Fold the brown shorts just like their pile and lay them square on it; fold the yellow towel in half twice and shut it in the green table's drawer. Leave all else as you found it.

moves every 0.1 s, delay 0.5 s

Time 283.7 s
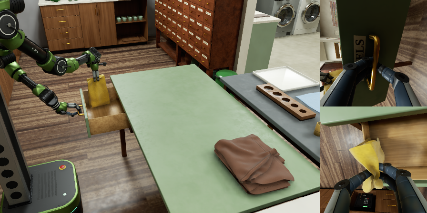C531 R388711687497599510532511406004t500490643i512510646m488512646e360644587 L365747640588537530465593488000t500505644i512501645m488500644e259657650

R506501479503500501500
R506502479503500501500
R506502480503500501500
R505504480504500501500
R506504480503500501500
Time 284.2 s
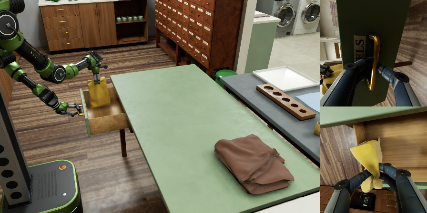C531 R391711678494599516532517407004t500490643i512510646m488511646e359651577 L365747640588537530465593488000t500505644i512501645m488500644e259657650

R506506480503500501500
R506507481502500501500
R505509482502500501500
R505510483
R505510483502500500500
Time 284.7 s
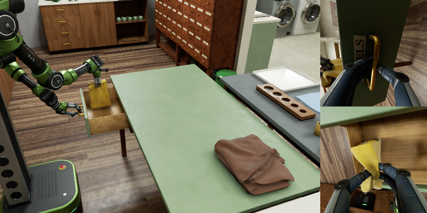C531 R393713671493598520532521407004t500490643i512510645m488511646e358654571 L365747640588537530465593488000t500505644i512501645m488500644e259657650

R504511484
R503510486502500500500
R503507490
R501504493
hold
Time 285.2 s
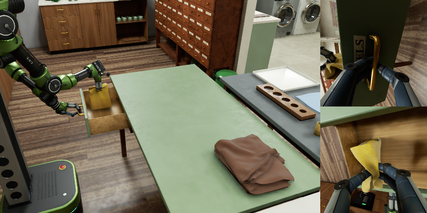C531 R396717664492597523531524408004t500490643i512510645m488511645e357657564 L365747640588537530465593488000t500505644i512501645m488500644e259657650

R499500498
hold
hold
hold
hold
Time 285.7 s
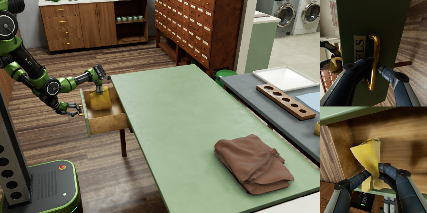C531 R397721659492597524531526409004t500490643i512510645m488511645e356659561 L365747640588537530465593488000t500505644i512501645m488500644e259657650

hold
hold
hold
hold
hold
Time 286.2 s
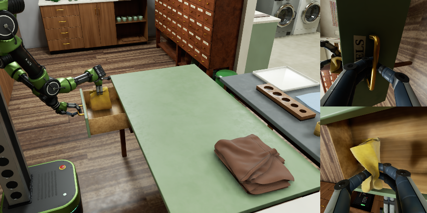C531 R397721659492597524531526409004t500490643i512510645m488511645e356659560 L365747640588537530465593488000t500505644i512501645m488500644e259657650

R501499496
R502501492501500501500
R504504487
R505507484
R505509483501500500500
R505511483502500500500
R504512483
R505513484
R504514485
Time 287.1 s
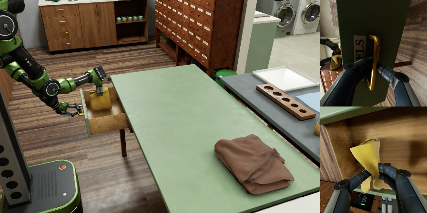C531 R399722656491596525531527409004t500490643i512510645m488511645e356660559 L365747640588537530465593488000t500505644i512501645m488500644e259657650

R504515486501500501500
R503516487
R503516487
R504516487
R504516486t500516492
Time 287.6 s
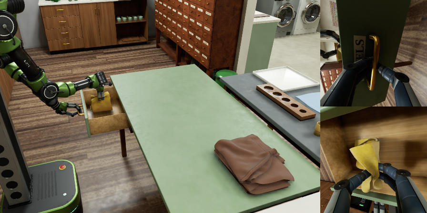C531 R401727650491596527531528409004t500490643i512510645m488511645e356661555 L365747640588537530465593488000t500505644i512501645m488500644e259657650

R504515487501500500500
R503515486
R503515487
R503515487501501500500
R504515487
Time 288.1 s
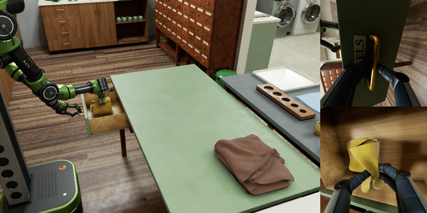C531 R403735644490596527531529409004t500490643i512510645m488511645e356661553 L365747640588537530465593488000t500505644i512501645m488500644e259657650

R504516487501500500500
R504516487
R504515487
R504515486
R503515486
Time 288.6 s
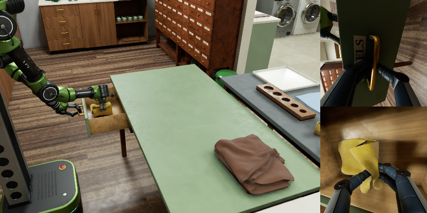C531 R404741639490595528530530410004t500490643i512510645m488511645e357661552 L365747640588537530465593488000t500505644i512501645m488500644e259657650

R503516486
R504515487
R503512489
R502509492
R501505495
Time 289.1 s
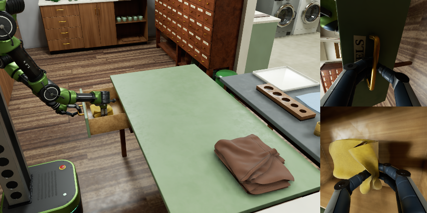C531 R406749633489595529531531410004t500490643i512510645m488511645e359661552 L365747640588537530465593488000t500505644i512501645m488500644e259657650

R500502497
hold
hold
hold
hold
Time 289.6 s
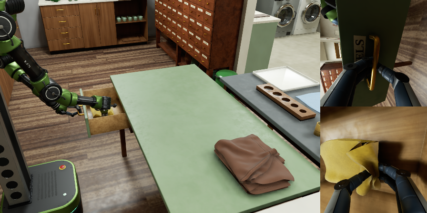C531 R408754629490595529531531410004t500490643i512510645m488511645e362660552 L365747640588537530465593488000t500505644i512501645m488500644e259657650

hold
R499500500
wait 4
R500500498t500511495i500491496m500491496
Rt500499500i500501500m500500499
R500500497499500499500t500493502i500507501m500506501
R500500496498500499500t500491502i500508501m500507501
R500500495497500498500t500489502i500510501m500509501
R501499495497500498500t500491502i500506501m500506501
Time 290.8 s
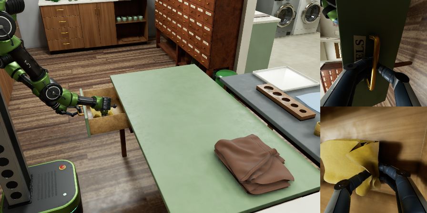C531 R408755629490595529531531410004t500490643i512510645m488511645e362660552 L365747640588537530465593488000t500505644i512501645m488500644e259657650

R501499496497500498500t500492501i500505500m500505500
R501499496496500499500t500496500i500504500m500504500
R501498496496500499500i500504500m500504500
R501498496495500498500t500498499i500504500m500504500
Ri500503500m500503500
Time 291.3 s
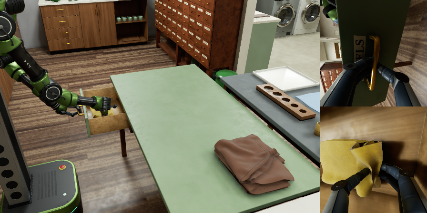C531 R408755628491596526531528409023t500479645i512519647m488519647e361660552 L365747640588537530465593488000t500505644i512501645m488500644e259657650

R500499497497500499500t500498500
hold
hold
hold
Rt500501500
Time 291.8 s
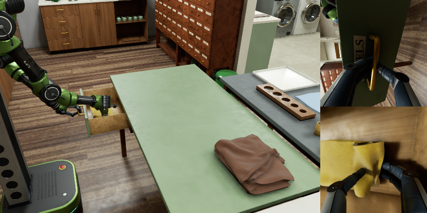C531 R409755626493598521532522408035t500473645i512525647m488525647e360661552 L365747640588537530465593488000t500505644i512501645m488500644e259657650

R499498499498500499500
R499498499497500498500
R499498499495500498500
R500498498493500497500i500499500m500499500
R501497498492500497500
R501497497491500497500
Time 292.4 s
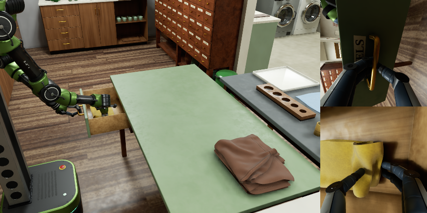C531 R409755626493598519532520407038t500472646i512526647m488527647e360661552 L365747640588537530465593488000t500505644i512501645m488500644e259657650

R500497497491500497500
R500497497491500497500t500501500i500499500m500499500
R500497497492500497500
R500497497492500497500
R500497497492500497500t500504499i500496499m500497499
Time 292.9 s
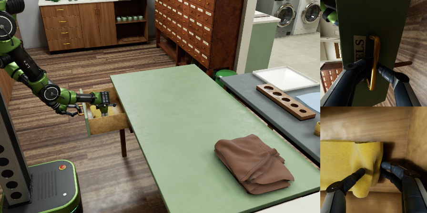C531 R409755625497599511532511406037t500473646i512526647m488526647e359661552 L365747640588537530465593488000t500505644i512501645m488500644e259657650

R501497496491500497500t500502500i500499500m500498500
R501497496491500497500t500503499i500497499m500497499
R500498496491500497500t500499500i500500501m500501500
R500498495492500497500t500503500i500497500m500498500
R500498495492500497500t500501500i500499500
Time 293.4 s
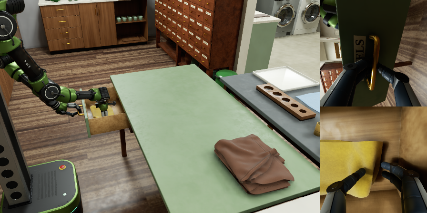C531 R410754624501600498532498405035t500473646i512525647m488525647e359660554 L365747640588537530465593488000t500505644i512501645m488500644e259657650

R501497494492500497500t500504499i500497499m500497500
R501497494492500497500t500499500i500499500m500501500
R502497493493500497500t500503499i500497499m500498499
R502498493493500497500t500501501i500500501m500499500
R501498493493500497500t500503500i500498500m500497500
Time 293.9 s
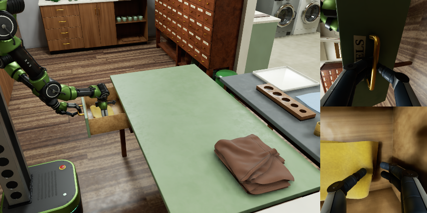C531 R410753622506598484532483407029t500476645i512522647m488523646e359659557 L365747640588537530465593488000t500505644i512501645m488500644e259657650

R501499494494500498500t500501501i500500501m500499501
R500499495495500498500t500504499i500496499m500497500
Rt500499500i500501500m500500501
Ri500501500m500501500
Rt500498501
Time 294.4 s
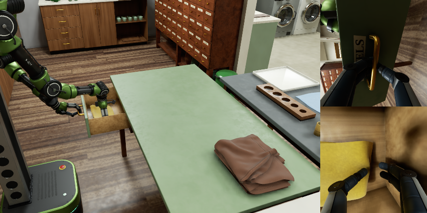C531 R411752619509596474531472409025t500478645i512520646m488521646e359659559 L365747640588537530465593488000t500505644i512501645m488500644e259657650

Rm500501500
hold
R500498499
R499493499
R499486500
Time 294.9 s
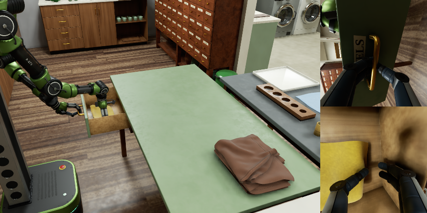C531 R412752618512594467530465411023t500479645i512519646m488520647e359658560 L365747640588537530465593488000t500505644i512501645m488500644e259657650

R499477500
R499469500501500501500t500499500i500501500m500501500
R499465499503500501500
R498464498504500502500t500498500i500502500m500502500
R498464498505500502500
R498464498504500502500i500502500
R497464498504500502500t500499500m500501500
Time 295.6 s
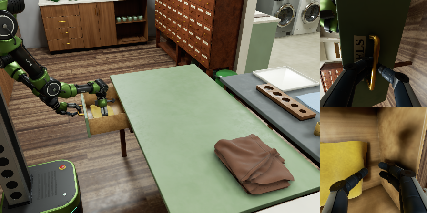C531 R412747618512594468530465411024t500479646i512520647m488520647e357660558 L365747640588537530465593488000t500505644i512501645m488500644e259657650

R497464498504501502500t500498500i500502500m500502500
R497464497504501502500
R497464497505500502500t500498500i500502500m500503500
R497465495505500502500i500502500m500502500
R497465494505500502500t500498500i500503500m500502500
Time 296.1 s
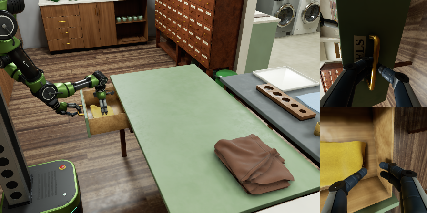C531 R411733618510596473531471409028t500477646i512522647m488522647e354662553 L365747640588537530465593488000t500505644i512501645m488500644e259657650

R497465493505500502500i500502500
R497464492505500502500t500497500i500503500m500502500
R497465491505500502500i500502500
R497466491505500502500m500502500
R498472492
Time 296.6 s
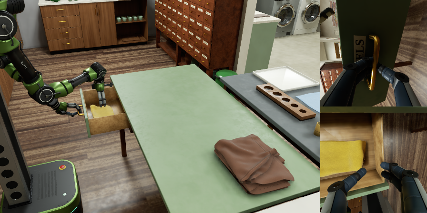C531 R410717617507598480531479407033t500475646i512524647m488525647e352663549 L365747640588537530465593488000t500505644i512501645m488500644e259657650

R498478494503500501500
R499487496
hold
hold
hold
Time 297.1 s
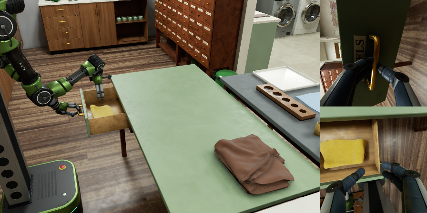C531 R409701614504599489532488406039t500471646i512528647m488527647e351664546 L365747640588537530465593488000t500505644i512501645m488500644e259657650

hold
hold
L501498500
L503498500
L505498501
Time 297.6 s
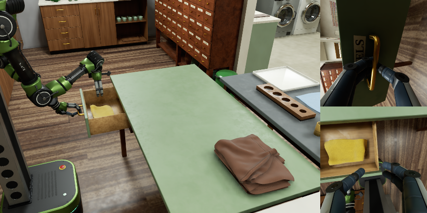C531 R409697613503599490532490406040t500471646i512528647m488528647e351664546 L365747640588537530465593488000t500505644i512501645m488500644e259657650

L508498502
L510498503
L512499503
L514499504
L516499505
L519499506
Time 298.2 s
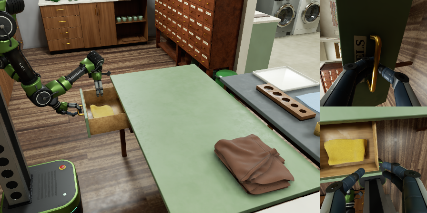C531 R409697613503599490532490406040t500471646i512528647m488528647e351664546 L366746640588537530465593488000t500504643i512501645m488500644e259657649

L521499507
L524499508
L527499508
L529499509
L531499510
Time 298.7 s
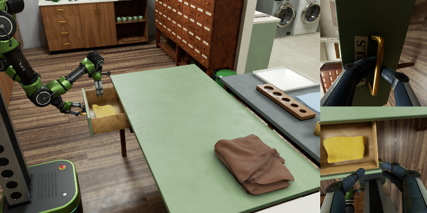C531 R409697613503599490532490406040t500471646i512528647m488528647e351664546 L372746642588537530465593488000t500504643i512501644m488500644e261659644

L532499510
L532499510
L532499510
L532499511
L533499511
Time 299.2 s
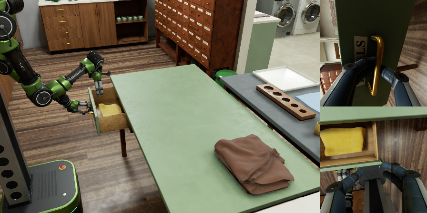C531 R409697613503599490532490406040t500471646i512528647m488528647e351664546 L385746646588537530465593488000t500504643i512501644m488500644e270663637

L532499511
L531499510
L529499509
L528499509
L525499508
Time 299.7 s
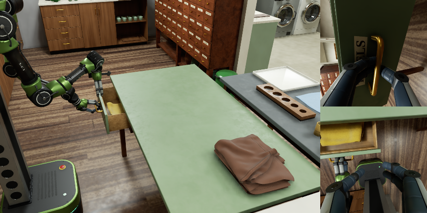C531 R409697613503599490532490406040t500471646i512528647m488528647e351664546 L398746650588537530465593488000t500504643i512501644m488500644e279665634

L523499507
L520499506
L517499506
L515499505
L513499504
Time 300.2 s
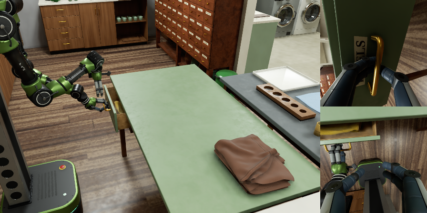C531 R409697613503599490532490406040t500471646i512528647m488528647e351664546 L412747655588537530465593488000t500503643i512501644m488499644e294667634

L510499503
L508499503
L506499502
hold
hold
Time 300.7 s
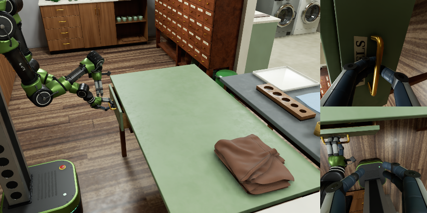C531 R409697613503599490532490406040t500471646i512528647m488528647e351664546 L419747658588537530465593488000t500503643i512501644m488499644e301667635

hold
hold
L501499500
hold
L502499500
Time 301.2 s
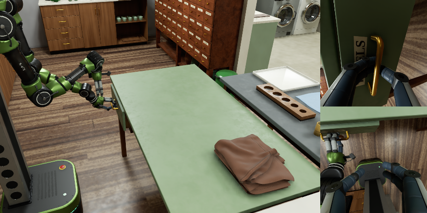C531 R409697613503599490532490406040t500471646i512528647m488528647e351664546 L422747659588537530465593488000t500503643i512501644m488499644e305666636

L503499501
L503499501
L503499501
L502499500
L502499500
L502499500
L502499500
L503499501
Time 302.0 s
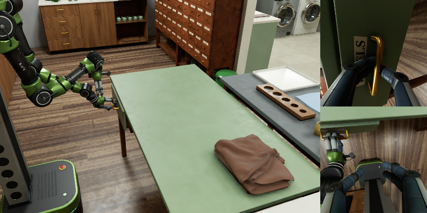C531 R409697613503599490532490406040t500471646i512528647m488528647e351664546 L423747659588537530465593488000t500503643i512501644m488499644e306666636

hold
L503499501
L503499500
L503499500
L503499500
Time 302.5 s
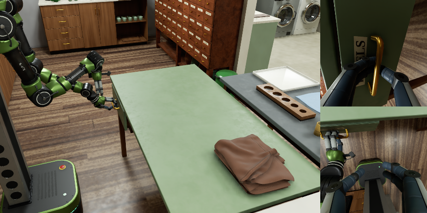C531 R409697613503599490532490406040t500471646i512528647m488528647e351664546 L424747659588537530465593488000t500503643i512501644m488499644e307666636

L502499501
L502499501
L502499501
L502499500
L503499500
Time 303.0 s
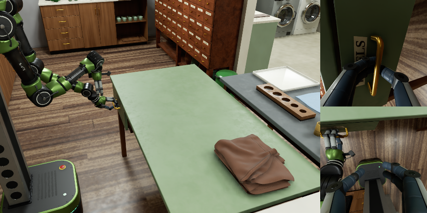C531 R409697613503599490532490406040t500471646i512528647m488528647e351664546 L425747660588537530465593488000t500503643i512501644m488499644e308666636

L503499500
L503499501
hold
L502499501
L503499501
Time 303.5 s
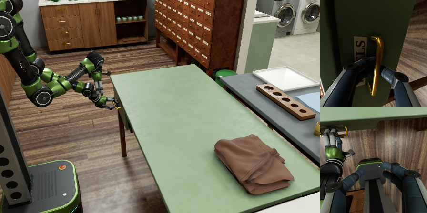C531 R409697613503599490532490406040t500471646i512528647m488528647e351664546 L427747660588537530465593488000t500503643i512501644m488499644e310666636

hold
L503499501
L504499501
L505499501
hold
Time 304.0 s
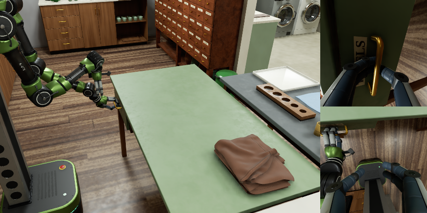C531 R409697613503599490532490406040t500471646i512528647m488528647e351664546 L428747660588537530465593488000t500503643i512501644m488499644e311666636

L506499502
L500499500
hold
L500499500500500500500
hold
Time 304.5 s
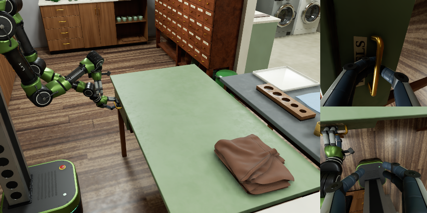C531 R409697613503599490532490406040t500471646i512528647m488528647e351664546 L428747661588537530465593488000t500503643i512501644m488500644e312665636

hold
hold
L499498499t500486492i500510494m500508495
L498498499t500494497i500502498m500502499
L496498498t500508501i500489501m500490502
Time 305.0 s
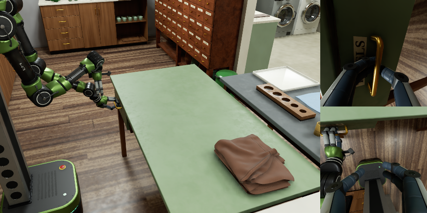C531 R409697613503599490532490406040t500471646i512528647m488528647e351664546 L428747661588537530465593488000t500503643i512501644m488500644e311665636

L496499498t500509503i500489502m500490503
L495499498t500517503i500486502m500485503
L495499498t500509502i500491502m500491502
L496499499t500510500i500485501m500485501
L496499499t500502500i500489501m500489501
L496499499t500507500i500487500m500484500
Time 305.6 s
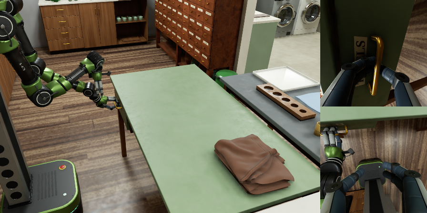C531 R409697613503599490532490406040t500471646i512528647m488528647e351664546 L427746660588537530465593488000t500506643i512497644m488496644e311666636

L497499499t500504500
L497499498t500507500i500488500m500486500
L497499498t500505500m500489500
Lt500505500m500490500
L498499499
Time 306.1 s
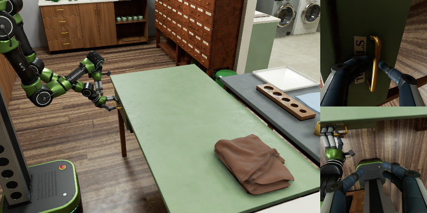C531 R409697613503599490532490406040t500471646i512528647m488528647e351664546 L426746660588537530465593488023t500520645i512480646m488480646e309666636

Li500501501m500496501
L498499500i500503500m500498501
Lm500500501
L499499500i500503500m500501501
Lm500502501
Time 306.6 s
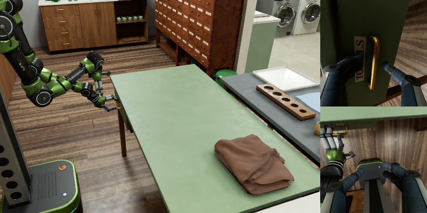C531 R409697613503599490532490406040t500471646i512528647m488528647e351664546 L424746659588537530465593488044t500528646i512468646m488466646e307666636

Lm500503501
Lm500504501
Lm500504500
Lm500504500
L498499499
R499499498 L494497498m500501499
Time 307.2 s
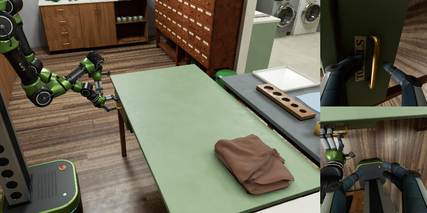C531 R409697613503599490532490406040t500471646i512528647m488528647e351664546 L424746659588537530465593488043t500529646i512471647m488467647e307666636

R498498497t500499500i500501500m500501500 L488496496
R497497494 L481492493
R496497491t500498500i500502500m500502500 L475489491t500501500i500499500m500499500
R496497488 L472486490
R497497485501500500500t500497500i500503500m500503500 L471484489t500503500i500497500m500498500
